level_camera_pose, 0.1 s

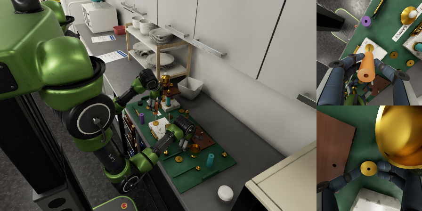R 156 840 698, 2 100 2, -57 2 -82, 33, tips 0 -25 130, 12 25 131, -12 24 131. L -18 693 855, -2 100 -3, 55 4 84, 18, tips 0 16 145, 12 -18 146, -12 -19 147. Base. Camera 1856, 0 62 78, 100 1 0
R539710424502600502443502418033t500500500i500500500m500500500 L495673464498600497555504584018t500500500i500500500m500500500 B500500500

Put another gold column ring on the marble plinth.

R539710425502600502443502418033 L495684464498600497555504584003t500492497i500507498m500507498
